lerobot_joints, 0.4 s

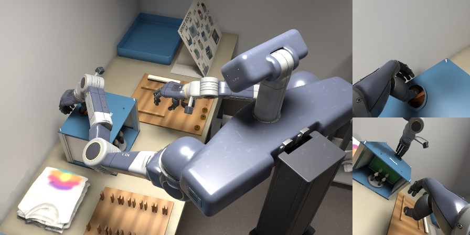R joints 42 55 -85 107 22 -55 32, 541 -41 1018, 37 9 -93, 78 52 36, 38, tips 15 20 124, 24 74 125, 6 74 126, -10 40 66, -22 39 60. L joints 19 72 -63 44 28 -66 61, 747 243 1000, 12 -6 -99, -83 -55 -6, 32, tips 15 -23 124, 21 -70 125, 4 -70 125, -12 -71 121, -27 -73 109. Torso joints 647. Base. Camera -350 555 2055, 56 -41 -72, -59 -81 0
{"right_j1.pos": 42.0, "right_j2.pos": 54.7, "right_j3.pos": -85.4, "right_j4.pos": 107.0, "right_j5.pos": 22.1, "right_j6.pos": -54.9, "right_j7.pos": 32.1, "right_grip.pos": 40, "right_thumb_x.pos": 14.9, "right_thumb_y.pos": 20.3, "right_thumb_z.pos": 124.2, "right_index_x.pos": 24.2, "right_index_y.pos": 73.6, "right_index_z.pos": 125.3, "right_middle_x.pos": 6.3, "right_middle_y.pos": 73.7, "right_middle_z.pos": 125.5, "right_ring_x.pos": -9.8, "right_ring_y.pos": 40.2, "right_ring_z.pos": 66.1, "right_little_x.pos": -21.5, "right_little_y.pos": 38.8, "right_little_z.pos": 59.6, "left_j1.pos": 19.4, "left_j2.pos": 71.7, "left_j3.pos": -63.3, "left_j4.pos": 44.4, "left_j5.pos": 27.5, "left_j6.pos": -65.7, "left_j7.pos": 60.9, "left_grip.pos": 34, "left_thumb_x.pos": 14.7, "left_thumb_y.pos": -23.1, "left_thumb_z.pos": 124.3, "left_index_x.pos": 21.4, "left_index_y.pos": -70.5, "left_index_z.pos": 125.3, "left_middle_x.pos": 4.3, "left_middle_y.pos": -70.2, "left_middle_z.pos": 125.5, "left_ring_x.pos": -12.4, "left_ring_y.pos": -70.7, "left_ring_z.pos": 121.3, "left_little_x.pos": -27.2, "left_little_y.pos": -72.5, "left_little_z.pos": 109.1, "t1.pos": 647.1, "forward.pos": 0.0, "left.pos": 0.0, "turn_left.pos": 0.0}

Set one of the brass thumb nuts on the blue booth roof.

{"right_j1.pos": 58.8, "right_j2.pos": 70.2, "right_j3.pos": -91.4, "right_j4.pos": 105.1, "right_j5.pos": 65.3, "right_j6.pos": -42.8, "right_j7.pos": -2.1, "right_grip.pos": 40, "right_thumb_x.pos": 15.1, "right_thumb_y.pos": 19.9, "right_thumb_z.pos": 124.2, "right_index_x.pos": 24.2, "right_index_y.pos": 73.7, "right_index_z.pos": 125.3, "right_middle_x.pos": 6.3, "right_middle_y.pos": 73.8, "right_middle_z.pos": 125.5, "right_ring_x.pos": -9.8, "right_ring_y.pos": 40.2, "right_ring_z.pos": 66.2, "right_little_x.pos": -21.4, "right_little_y.pos": 39.0, "right_little_z.pos": 59.6, "left_j1.pos": 19.4, "left_j2.pos": 71.7, "left_j3.pos": -63.3, "left_j4.pos": 44.3, "left_j5.pos": 27.5, "left_j6.pos": -65.6, "left_j7.pos": 60.9, "left_grip.pos": 34, "left_thumb_x.pos": 14.9, "left_thumb_y.pos": -23.0, "left_thumb_z.pos": 124.4, "left_index_x.pos": 21.4, "left_index_y.pos": -71.1, "left_index_z.pos": 125.2, "left_middle_x.pos": 4.3, "left_middle_y.pos": -70.0, "left_middle_z.pos": 125.5, "left_ring_x.pos": -12.4, "left_ring_y.pos": -70.8, "left_ring_z.pos": 121.3, "left_little_x.pos": -27.1, "left_little_y.pos": -72.5, "left_little_z.pos": 109.1, "t1.pos": 647.7, "forward.pos": 0.1, "left.pos": -0.2, "turn_left.pos": 0.0}
